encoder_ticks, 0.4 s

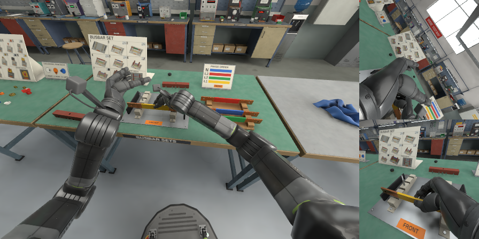R joints 62 14 -58 92 -154 61 -96, 596 86 73, 16 64 -75, 99 -12 11, 1, tips 15 38 125, 22 54 126, 4 53 125, -13 52 122, -28 50 110. L joints 37 21 -25 137 -8 -73 128, 515 119 279, 74 -67 8, -67 -74 6, 96, tips 15 12 123, 21 -106 124, 4 -106 125, -13 -107 122, -28 -104 102. Torso joints 242. Base. Camera 120 -4 479, 67 -5 -74, -6 -100 1
2753,2205,1392,3093,301,2737,954,1,15,38,125,22,54,126,4,53,125,-13,52,122,-28,50,110,2466,2287,1759,3606,1956,1218,3503,96,15,12,123,21,-106,124,4,-106,125,-13,-107,122,-28,-104,102,242,0,0,2048

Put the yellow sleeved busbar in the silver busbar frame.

2744,2207,1387,3089,294,2725,955,0,16,61,115,20,40,120,4,50,123,-12,50,121,-28,49,109,2465,2287,1759,3607,1955,1218,3503,96,15,12,123,21,-106,124,4,-106,125,-13,-107,122,-28,-104,102,242,0,0,2048
